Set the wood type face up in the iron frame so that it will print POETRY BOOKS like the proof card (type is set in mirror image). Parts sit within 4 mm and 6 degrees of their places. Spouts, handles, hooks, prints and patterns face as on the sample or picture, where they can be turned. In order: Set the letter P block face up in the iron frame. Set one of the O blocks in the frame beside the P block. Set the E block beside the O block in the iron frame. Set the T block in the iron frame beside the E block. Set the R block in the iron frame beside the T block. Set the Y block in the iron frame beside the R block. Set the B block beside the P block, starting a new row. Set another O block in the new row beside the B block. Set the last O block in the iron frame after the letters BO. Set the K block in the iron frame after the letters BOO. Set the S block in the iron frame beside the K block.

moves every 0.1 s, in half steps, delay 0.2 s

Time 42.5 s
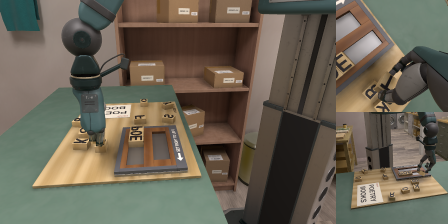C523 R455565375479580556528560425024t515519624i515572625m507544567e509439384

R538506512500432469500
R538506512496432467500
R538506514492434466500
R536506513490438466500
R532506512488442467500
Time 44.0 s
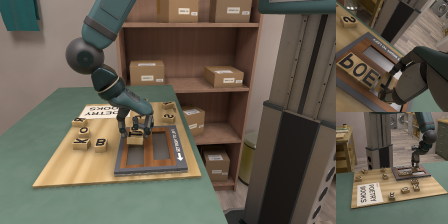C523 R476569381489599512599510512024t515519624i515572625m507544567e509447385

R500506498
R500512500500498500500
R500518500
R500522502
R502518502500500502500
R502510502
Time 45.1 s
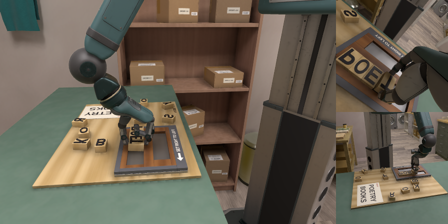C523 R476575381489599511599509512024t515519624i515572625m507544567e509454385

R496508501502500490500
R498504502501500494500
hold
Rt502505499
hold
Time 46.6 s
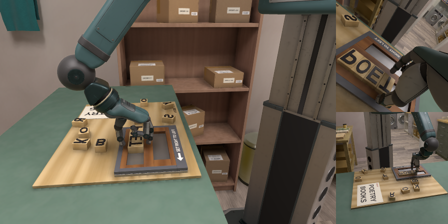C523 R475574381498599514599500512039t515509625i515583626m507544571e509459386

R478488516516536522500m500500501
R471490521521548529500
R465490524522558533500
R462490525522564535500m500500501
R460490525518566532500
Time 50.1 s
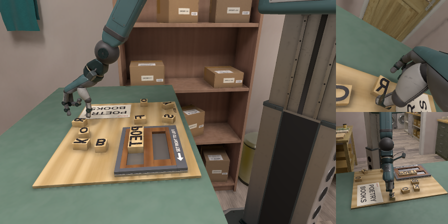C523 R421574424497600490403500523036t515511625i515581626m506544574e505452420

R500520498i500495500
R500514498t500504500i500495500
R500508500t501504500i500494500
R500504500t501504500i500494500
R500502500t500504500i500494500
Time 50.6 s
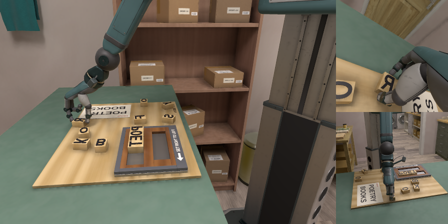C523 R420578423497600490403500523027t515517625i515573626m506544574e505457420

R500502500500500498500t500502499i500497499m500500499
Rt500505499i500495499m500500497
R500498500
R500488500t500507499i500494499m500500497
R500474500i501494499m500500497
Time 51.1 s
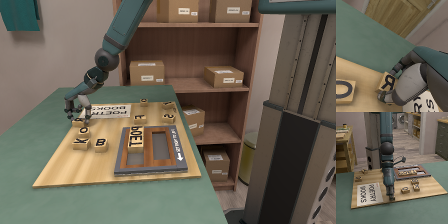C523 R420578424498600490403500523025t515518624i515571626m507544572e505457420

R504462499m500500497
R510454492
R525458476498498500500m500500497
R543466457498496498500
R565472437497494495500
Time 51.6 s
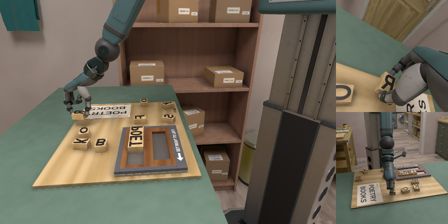C523 R423569421498599490402500522025t515518624i515571626m507544568e505445419

R582476422495494495500
R592482414495492495500
R595490409495490493500
R598500407495490493500
R596508407495488493500
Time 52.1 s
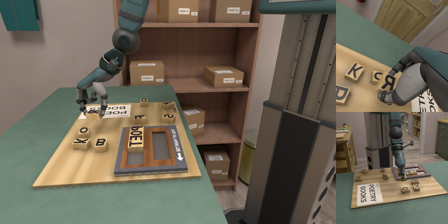C523 R445563401502599486401505515025t515518624i515571626m507544566e507428409

R591516410495486493500
R586520415495486493500
R573520429497488495500
R558518444497490495500
R538514461
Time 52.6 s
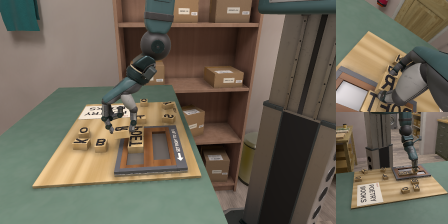C523 R469567379509598483401510503025t515518624i515571626m507544566e509426394

R523510474498496498500
hold
hold
R500500498
hold
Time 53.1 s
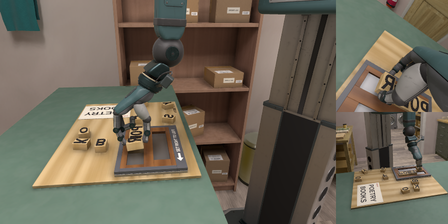C523 R475569373512598483401512500025t515518624i515571626m507544566e510427390

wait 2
R500504500498502502500
R500512500
R500518502498502500500
R500520502
R500516502500500500500
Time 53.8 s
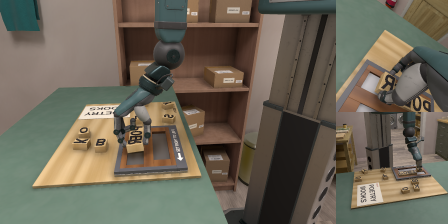C523 R475571373511598481401511501025t515518624i515571626m507544566e509430389

R498510502
R498506502
R498504502500500502500
R500506502498500508500
R506510503497500514500
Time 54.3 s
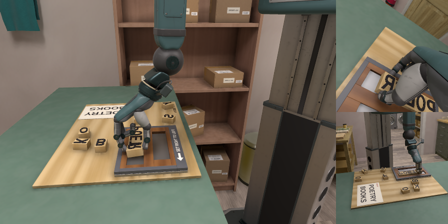C523 R475574373510598481401511501025t515518624i515571626m507544566e509433389

R506510503497500514500
R504508503498500512500
hold
R502502500
hold
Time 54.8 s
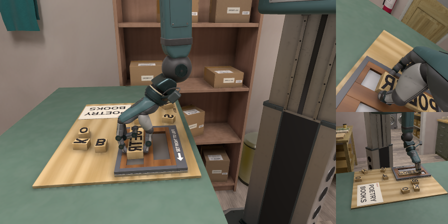C523 R475576374501598479400501501025t515518624i515571626m507544566e508437389

hold
Rt500504500i500495499
R500502500t500501500i500498500
R500500500t500499500i500501500
R500496500t500497500i500504500
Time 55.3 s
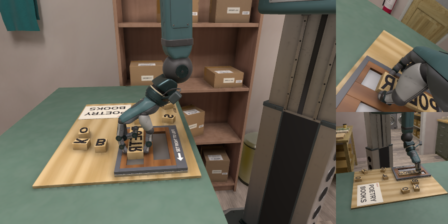C523 R475576374501598479400501501025t515517624i515571626m507544566e508437389

R500488500t500495500i500505500
R502482502t500495500i500508500m500500504
R502476511500504500500t500499500i500505500m500500506
R506472524498506500500m500500506
R513474549498512500500
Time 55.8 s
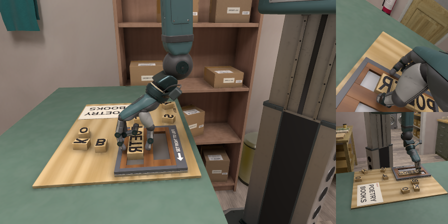C523 R476573375500598479400501502034t515512624i515579626m507543570e508434390

R520478577498520500500m500500502
R526476605498526500500
R531478622498532500500
R532482629498536502500
R533488631500536502500
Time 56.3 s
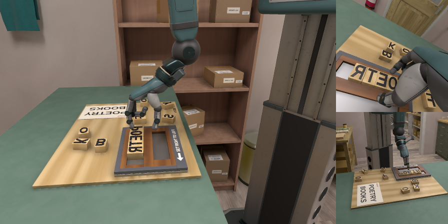C523 R481566397496597478403501522033t515513624i515580626m507543574e507427406

R533494633500538500500
R533502633498540500500
R533510633500540502500
R535516633500540502500
R534522629500538502500
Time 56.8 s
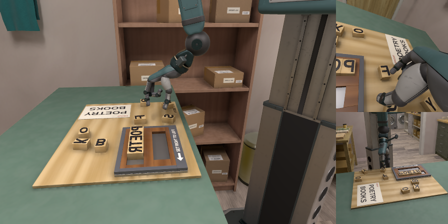C523 R490565432487597479417501555033t515513624i515580626m507543574e510427433

R531524620500534502500
R527524601500530500500
R523520582500522500500
R517514556502516500500
R511508537502510500500
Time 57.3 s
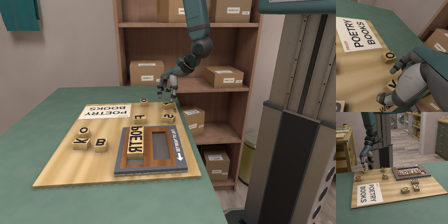C523 R497571460480596483437501577033t515513624i515580626m507543574e518433455

hold
R503502507
hold
R500500500500500500500
R500500500t500505500i500495500
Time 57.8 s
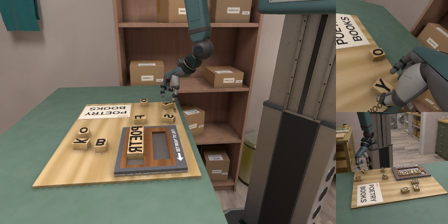C523 R498572465479596484440500580033t515513624i515580626m507543574e520434458

R500508500
R498516500t500505500i500494500
R498522500t500504500i500494500
R498522500500498500500t500504500i500494500
R500520500t500504500i500494500
R500516500t500504500i500493500
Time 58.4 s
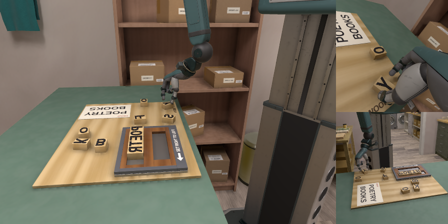C523 R498575465479596484440500580023t515520624i515572626m507543574e519439459

R500510500500500500500t500504500i500493500
R500504500500502500500t500504500i500493500
R502502500495510507500t500503500i500496499
R504504501491520515500t500505499i501494498m500500497
R506504501487530524500
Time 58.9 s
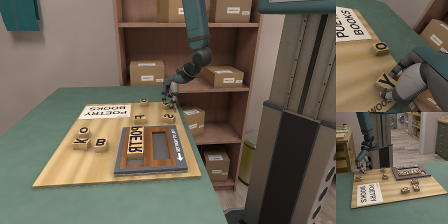C523 R498578465478596484441500580017t515523625i515565626m507543574e519441459

R506504501484536531500t501509498i501492498m500500497
R508506500482538537500t501508499m500500497
R508506500484534540500
R506506499489526535500m500500497
R504506499493518527500
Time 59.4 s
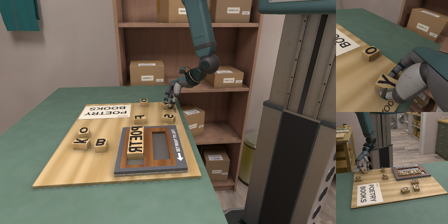C523 R498579465448584482467500594016t515523625i515564626m507544570e520453460

R504504499497510516500
R502502500
R500500500500500500500
hold
R500502500t500506499i501495499m500500499
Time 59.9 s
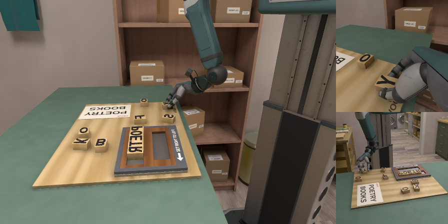C523 R498579464433573485478500598016t515523625i515564626m507544567e520459460

Rt500502500i500498500
R500502500t500499500i500501500m500500501
Rt500497500i500503500m500500501
R500496500t500495500i500505500
R500486500t500485499i500519499m500500502
R500476500t500488499m499500505
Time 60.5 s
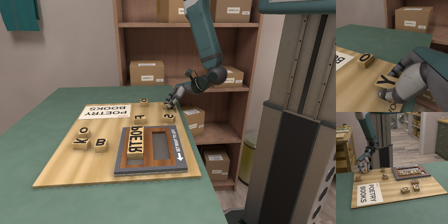C523 R498579464434573485478500597021t515520625i515567626m507544567e520458460

R498468500502498498500t500493499m499500505
R498466500507494495500i500504500m500500504
R496472499517484487500m500500502
R496480499525474478500
R494486497534464472500t500500501
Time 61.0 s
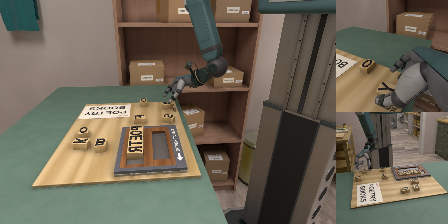C523 R498572465438577486472495596040t515509624i515585625m506544573e520450460

R493488495543456468500
R491490494546450464500
R491492492548448463500
R493496493548448465500
R493498493548446465500
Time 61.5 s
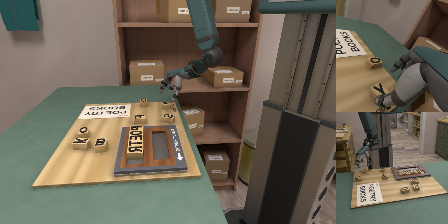C523 R498569464469595501432477569041t515509625i515585625m506544574e518441458

R494502491548444465500
R496506491547444466500
R498510489545446470500
R498510491542450472500
R497510493535456476500
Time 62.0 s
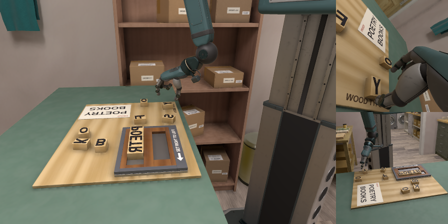C523 R497570463490593535402484516040t515509625i515585625m506544574e516438453

R499508494528466481500
R501506496519476487500
R500504498511486494500
R500502498505494497500
R500500500
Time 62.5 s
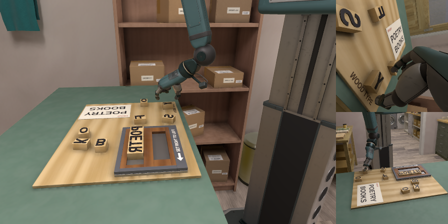C523 R497572463492584554401500485040t515509625i515585625m506544574e514439450

R500498500500500500500
hold
R500502500t500503500i500495500
R498508500
R498514500i500495500
R500518498t500503500i500495500
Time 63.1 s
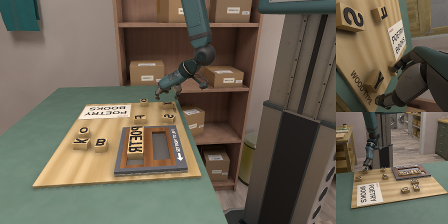C523 R497572463492584554401500484038t515510625i515582625m506544574e514439450

R500520498t500503500i500495500
R500518500t500503500i500495500
R500516500t500504500i500495500
Rt500504500i500495500
R500504500498502500500t500505500i500495500
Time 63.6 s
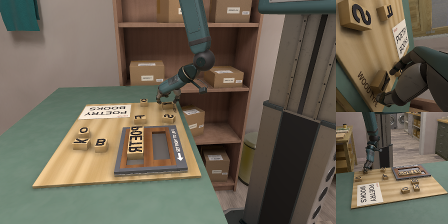C523 R497577463492584554401500484030t515514625i515575625m506544574e514444450

R500502502488510500500t500505500i500495500
R497500504478520498500t500503499i500497499
R497498506468530498500t501505499i501494499m500500497
R497498506463540501500
R499498506463544503500t501507499i501493499m500500497
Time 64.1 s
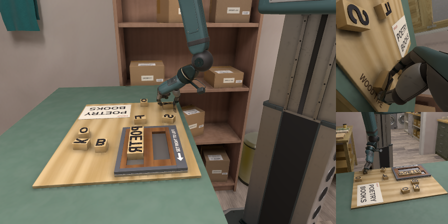C523 R497578463498590544400500495025t515517625i515571625m506544574e514441451

R498498508464544505500i500494499m500500497
R498500508468546508500
R501500506469546510500m500500497
R503500505471546513500
R503502505473546515500
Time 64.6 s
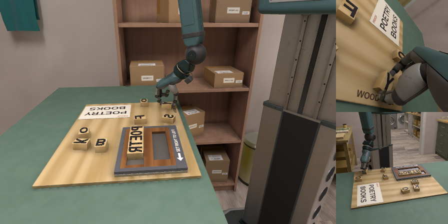C523 R497578463504599511407500536024t515518624i515571625m506544569e517437455

R505502505474546517500
R505502505476546520500
R506502503477544524500
R506504503479542524500
R506504501484532521500
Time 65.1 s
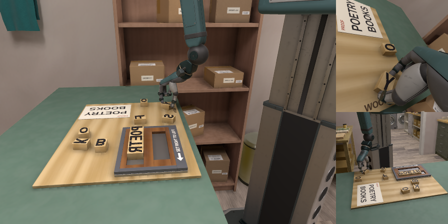C523 R497578464487598487431500572024t515518624i515571625m506544567e518440458

R504500501489522516500
R504490503494512509500
R502476500
R498462498
R498454491500496500500
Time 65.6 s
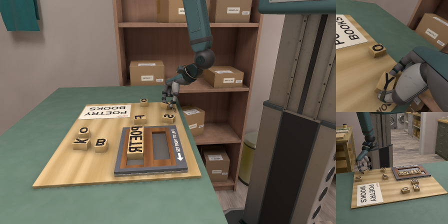C523 R497577464469593481449500586024t515518624i515571625m506544567e519441459

R494456470500490498500
R486464444501482496500
R478470414501472494500
R473472391501464494500
R471476378504460493500
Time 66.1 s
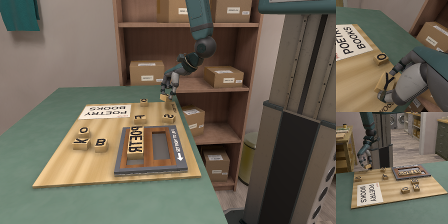C523 R496566455473594479441501580024t515518624i515571625m506544567e516429450

R468480371504456493500
R468486370504456493500
R467490367501456494500
R467498365503458494500
R469504366504458493500
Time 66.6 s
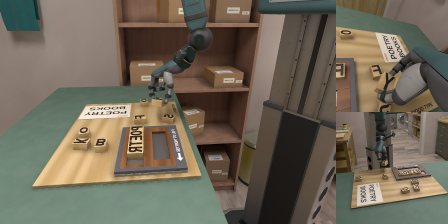C523 R488561423489596475415504552024t515518624i515571625m506544567e509422423

R469512366504458493500
R469518366503460494500
R471522368505462495500
R473524377505466497500
R479522398503472496500
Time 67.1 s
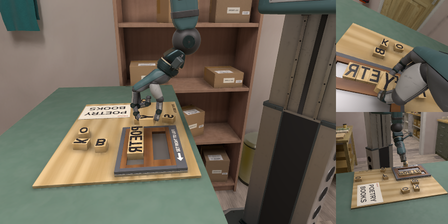C523 R481564388504597477402508516024t515518624i515571625m506544567e509423397

R483518419502480498500
R488512445502486498500t499506500i501493499
R494508466500492500500
R498504481500496500500
hold
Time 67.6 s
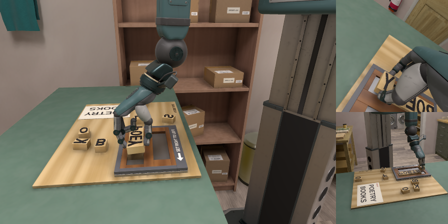C523 R476568367511598482401510495025t515518625i515571626m506544567e511428385

hold
hold
R500506502498504500500
R499514506496506497500
R499518506498504498500t501506499i501494499
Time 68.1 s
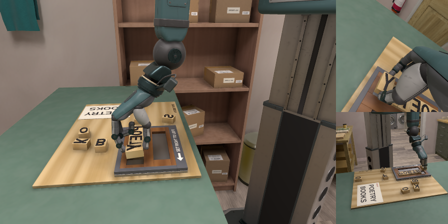C523 R476569365511598481401511495025t514518625i515570626m506544567e511428384

R499516504
R499512506
R499510506
R499508504500500500500
R498508502
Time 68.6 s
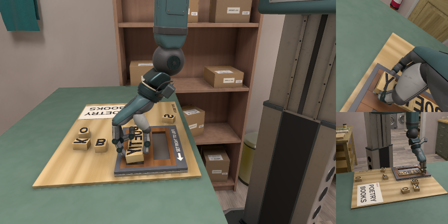C523 R475573367512597481401511497025t515518625i515571626m506544567e510432385

hold
R498504500500500502500
R500504500496500507500
R504508501495500513500
R506508501495500513500
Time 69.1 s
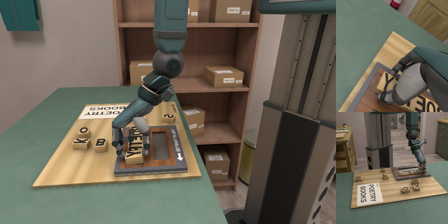C523 R475575367509598480400509497025t515517625i515570626m506544567e510434385

R506506501496500509500
R502504500497500506500
hold
R500500500
R500500500500500500500
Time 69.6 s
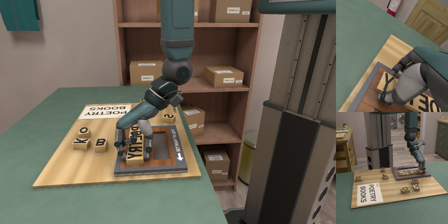C523 R476576367502597477400501497025t515517625i515570626m506544567e509437385

Rt501505499i500496499
Rt500502500i500499500
R500502500t500499500i500501500
R500500500t500497500i500503500
R502496500t500495500i500505500
R502488500t500494500i500509500m500500503
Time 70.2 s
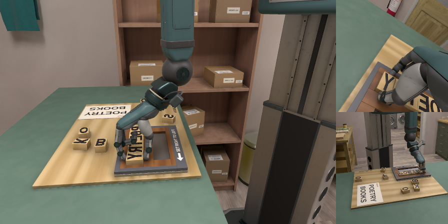C523 R476576367502597477400501497027t515516625i515572626m506544567e509437385

R498482500t500499500i500506500m500500505
R493476505502498500500m500500506
R484474511508494502500
R465476524515486505500
R444482538523480507500m500500501
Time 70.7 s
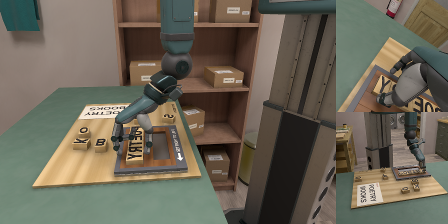C523 R474571368502598480400501495034t515513625i515580626m506543573e510432386

R427492551531472508500
R418498555535468509500
R427506551531472506500
R443512542526476505500
R462510527518484503500
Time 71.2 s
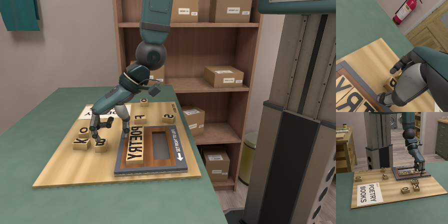C523 R455570381497600507404499471034t515513625i515580626m506543574e507432395

R476506518509490504500
hold
hold
R500500502500500500500
hold
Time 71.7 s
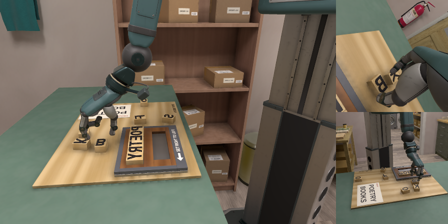C523 R450572386494599515407500462034t515513625i515580626m506543574e506435397

Rt500505500i500495500
R500508500
R498518500t500505500i500494500
R498522500t500504500i500494500
R500524500t500504500i500494500
R500520500t500504500i500494500
